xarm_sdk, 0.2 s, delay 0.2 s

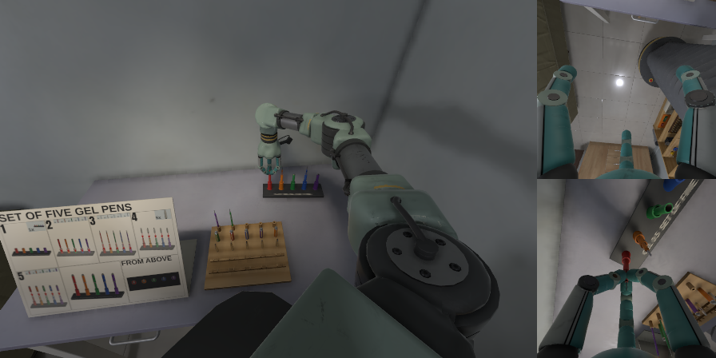R 548 -528 114, 0 -2 -100, -72 70 -1, 1, tips 0 -9 146, 8 4 146, -7 4 146. L 359 268 370, 0 1 -100, 0 -100 -1, 142, tips 0 82 147, 71 -41 147, -71 -41 147. Base. Head -45 42. Camera 85 -60 668, 52 -52 -67, -71 -71 0
right.set_servo_cartesian([548.1, -528.3, 114.2, -179.4, -0.8, -134.2])
right.set_gripper_position(5)
right.move_thumb(0.0, -8.7, 146.2)
right.move_index(8.1, 3.8, 146.1)
right.move_middle(-6.6, 3.6, 146.3)
left.set_servo_cartesian([359.1, 268.2, 369.6, -179.7, -0.1, -0.2])
left.set_gripper_position(850)
left.move_thumb(0.0, 82.0, 146.6)
left.move_index(71.1, -41.0, 146.5)
left.move_middle(-71.1, -41.0, 146.5)
base.move(0.0, 0.0, 0.0)
head.move(-44.9, 42.1)

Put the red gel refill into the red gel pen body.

right.set_servo_cartesian([548.5, -528.3, 114.5, -179.4, -1.0, -134.2])
right.set_gripper_position(64)
right.move_thumb(0.0, -14.6, 146.0)
right.move_index(13.1, 6.8, 146.1)
right.move_middle(-12.2, 6.9, 146.2)
left.set_servo_cartesian([359.2, 268.3, 369.5, -179.7, -0.1, -0.2])
